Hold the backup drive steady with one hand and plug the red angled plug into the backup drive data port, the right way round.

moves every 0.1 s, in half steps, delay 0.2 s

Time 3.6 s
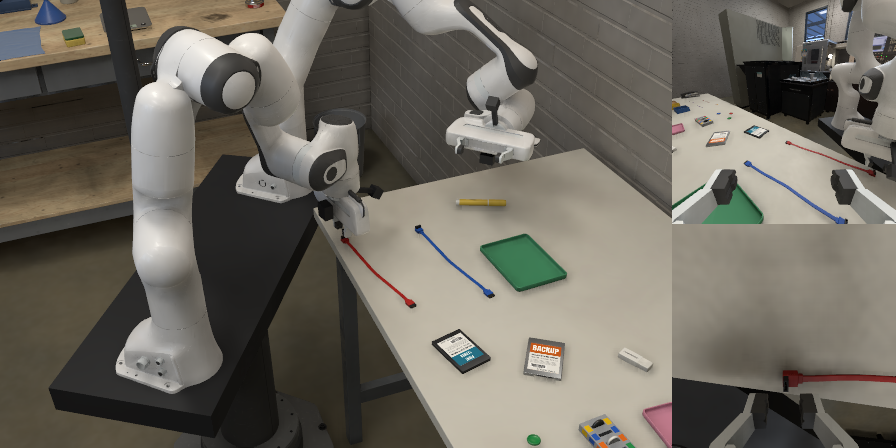C534 R492774643500600500550500413027e438642581 L569728646451500413413500549080e509656733

R500506500
hold
hold
hold
hold
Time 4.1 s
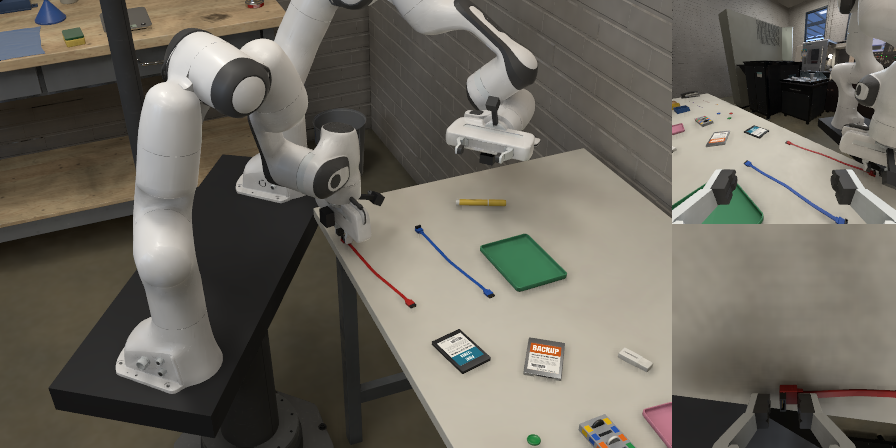C534 R493778642500600500550500413012e441643582 L569728646451500413413500549080e509656733

R500498500
R500490500
R500478500
R502454498
R507432495500504500500
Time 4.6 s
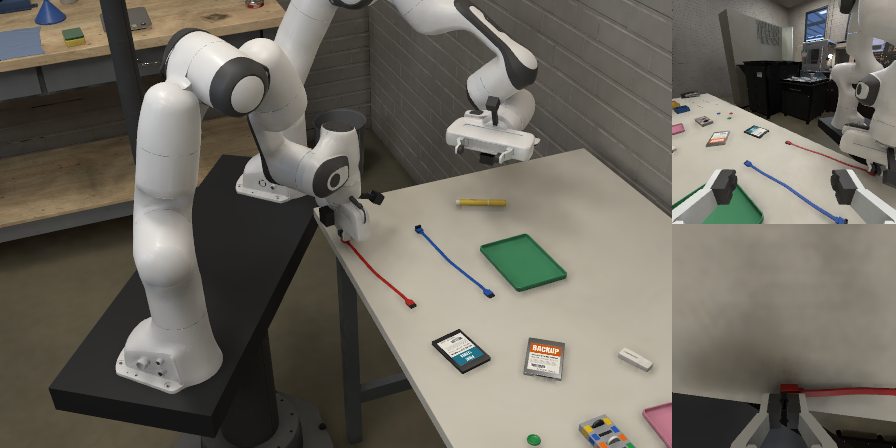C534 R492777642500600500550500413005e440643581 L569728646451500413413500549080e509656733

R520412490502512500500
R538402483502518498500
R558406475502528498500
R572418468504536499500 L500500500500500500460
R581436464506540499500 L500500498500500500460
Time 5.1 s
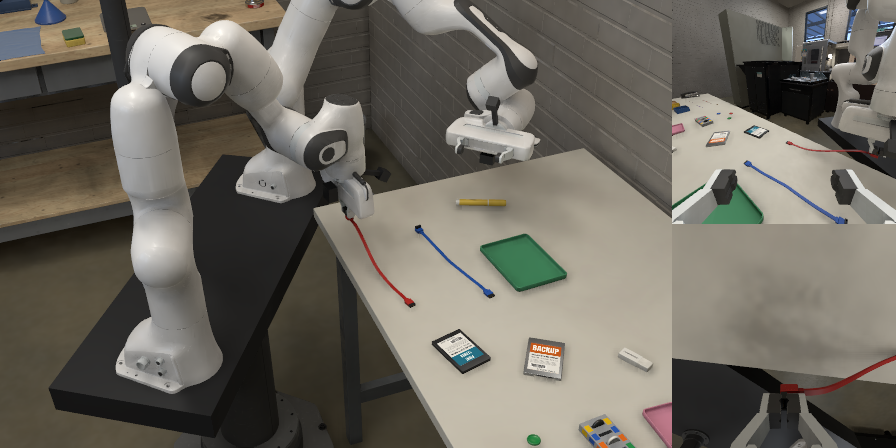C534 R497757640501600502543501410005e424637578 L569728646451500413413500549080e509656733

R583450462506542499500 L499500496500500500460
R585458463506542499500 L494500489
R586460461508540500500 L486500477500500500460
R583460462508540500500 L474500458
R583462462508542500500 L467500442
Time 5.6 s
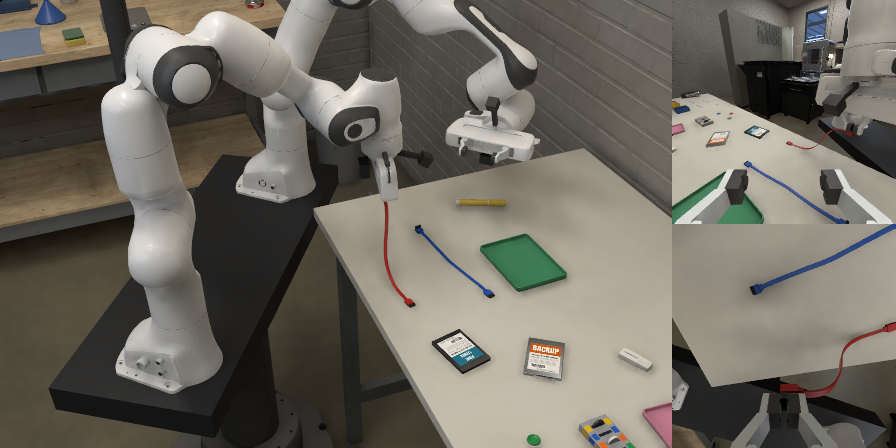C534 R519740631503600506506506400005e424637575 L569728645451500413413500549050e509656733

R583462462508542500500 L461500433
R580462461508540500500 L459500430
R572464466508534500500 L461500435
R561472472508528500500 L469498444
R543482482506520499500 L479500463
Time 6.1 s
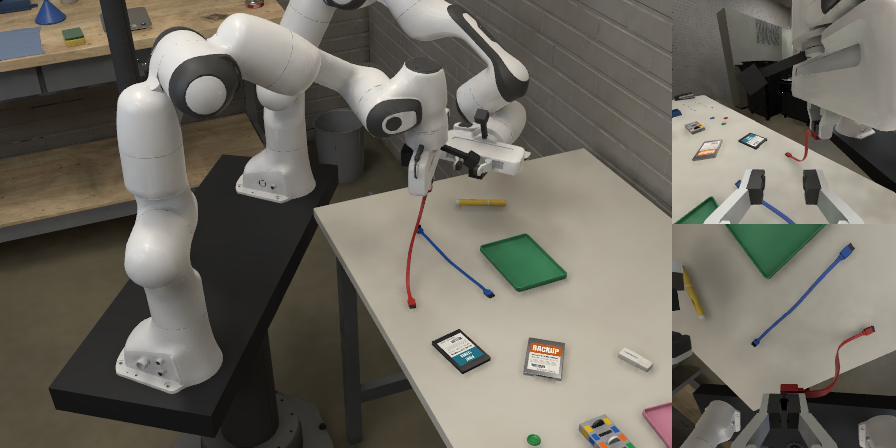C534 R542729620507599512466514407005e434639572 L559728629450500413413500550032e507654727

R522490490502512500500 L486500479
R509494498 L493500492
hold
R500500500
L500500500
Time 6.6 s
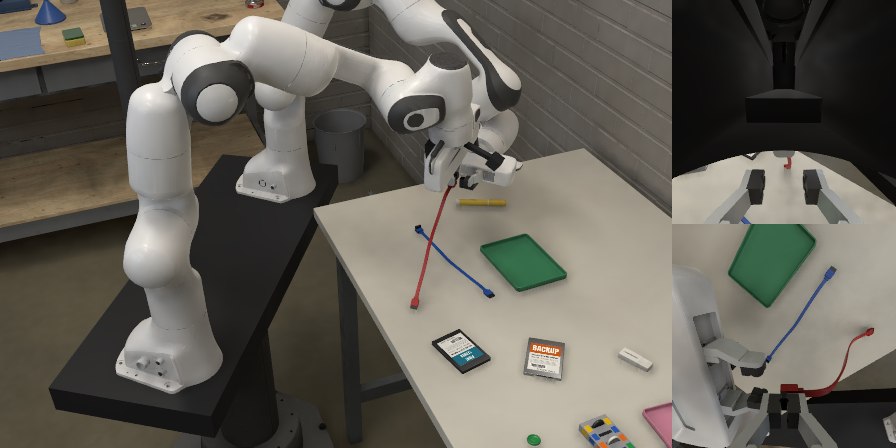C534 R552724616508599515451517414005e439640571 L554727620451500413413500549032e505654724

hold
hold
L499500496
L496500491
L491500486
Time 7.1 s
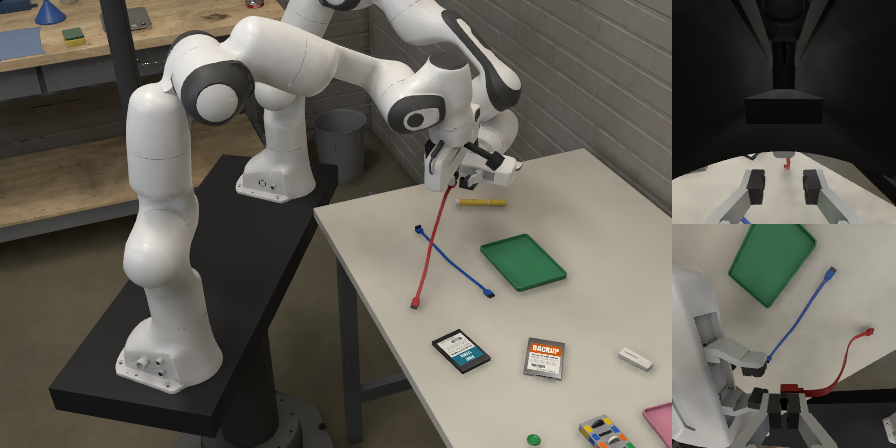C534 R552725616508599515452517414005e439640571 L554727620451500413413500549032e505654724

L490500481
L488502477
L488502479
L491500486500498500500
L496500491
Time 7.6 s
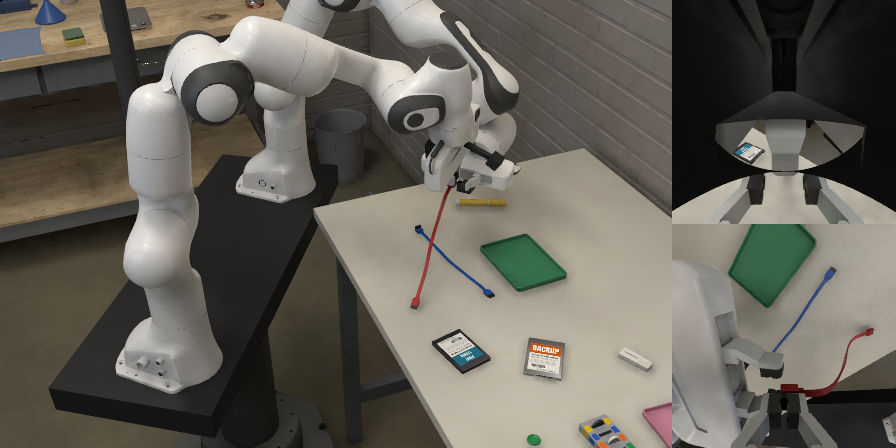C534 R552725616508599515452517414005e439640571 L552728616450500413413500550032e505655723

hold
hold
L500500500500500500468
hold
hold
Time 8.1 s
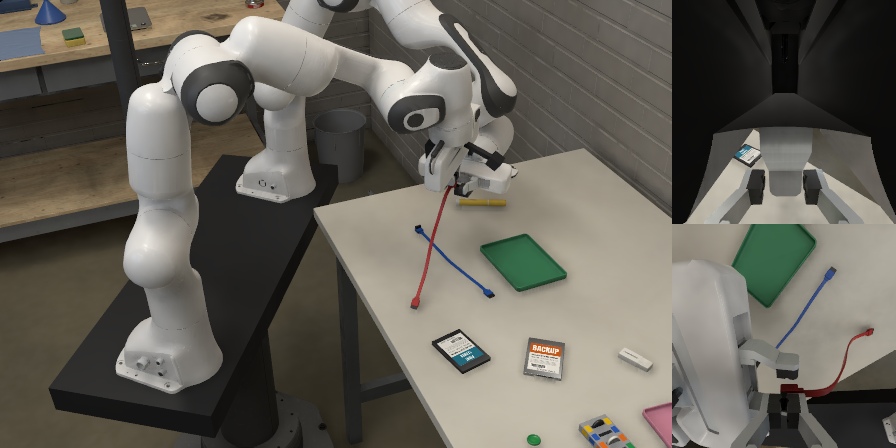C534 R552724616508599515452517414005e439640571 L551728613451500413413500549032e505655722

hold
hold
hold
hold
hold
R500500500500500500517
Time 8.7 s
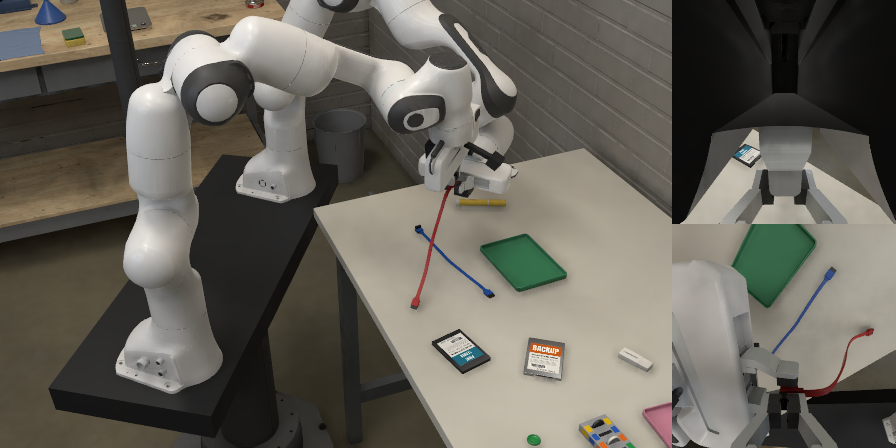C534 R552724616508599515452517414005e439640571 L551728613451500413413500549015e505655722

hold
hold
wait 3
R501490496500498500500
R502472488500496500500
R508462473496486499540
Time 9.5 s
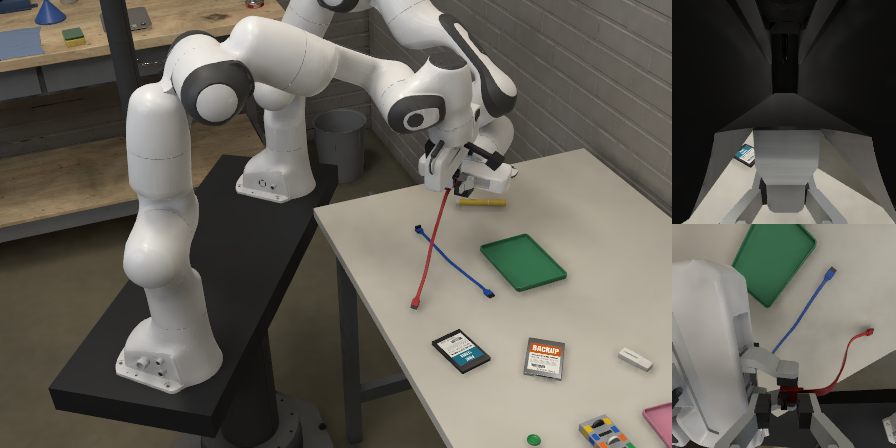C534 R552724616508599515452517414022e439640571 L551728613451500413413500549015e505655722

R515466456492474498540
R529488441490462498537
R539516431488450500500
R544536425485442501500
R545540422485442501500
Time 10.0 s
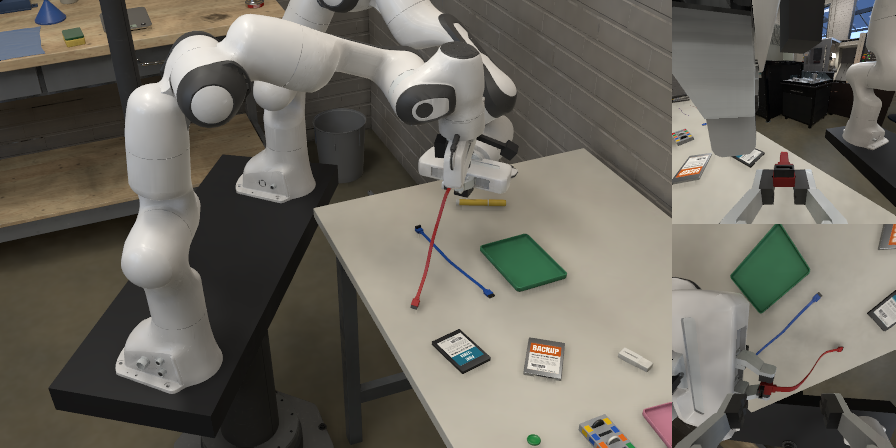C534 R556718605507599511475512404062e439640569 L551728613451500413413500549015e505655722

R545536422487442501500
R547538420487442501500
R547540422489442502500
R545538422489440504500
R547538422489440506500
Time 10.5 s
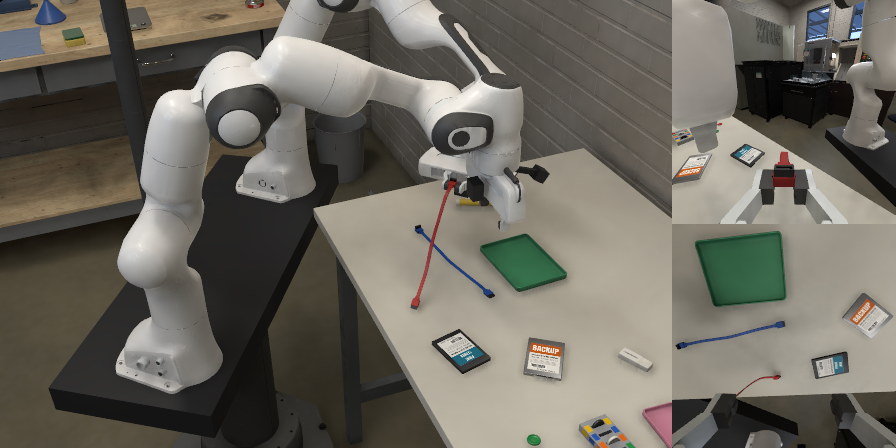C534 R569728583502600500532500405080e452647564 L551728613451500413413500549015e505655722

R547540422488442508500
R547548422488442508500
R545558422490442508500
R541576429492446509500
R538594436492454509500
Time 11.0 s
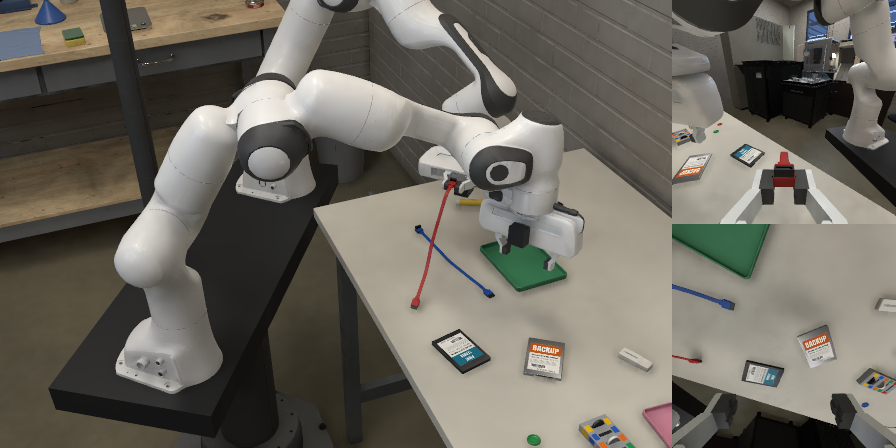C534 R582740561497599490580496440080e466658557 L551728613451500413413500549015e505655722

R528600453494466507500
R518590471497478504500
R509566486498488502500
R505540497
R502520502
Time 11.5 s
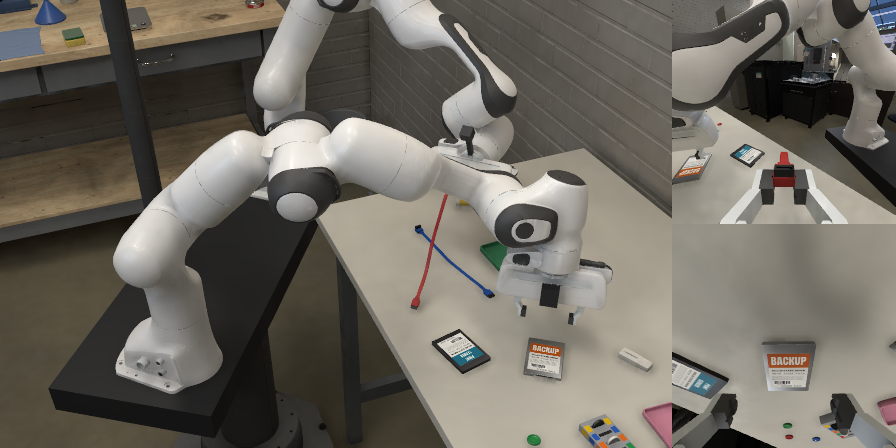C534 R590764547494599484596501471080e478675552 L551728613451500413413500549015e505655722

hold
R500502502
hold
hold
R501522496
R502544490
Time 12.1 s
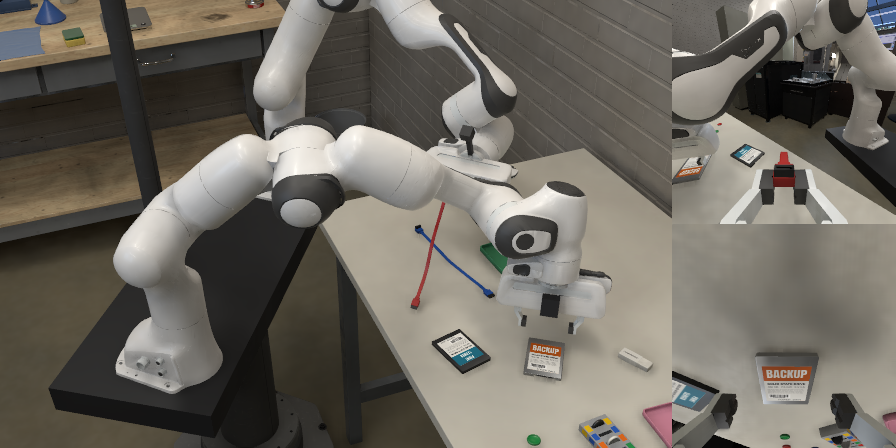C534 R590768547495599484596500472080e480677552 L551728613451500413413500549015e505655722

R500552490
R502536492
R501522496
R498516498500500500460
R498508500500500500460
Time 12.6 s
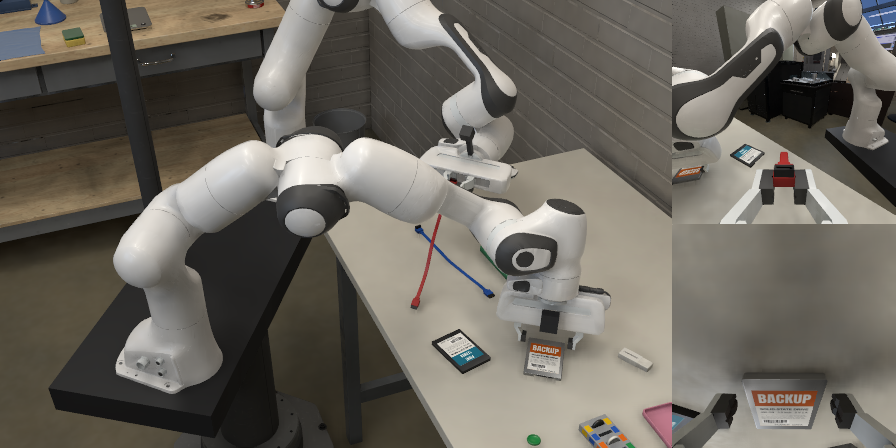C534 R591777545495599484596501472080e482682551 L551728613451500413413500549015e505655722

R500502500500500500460
hold
R500500500500500500460
R500500500500500500490
R500500500500500500490
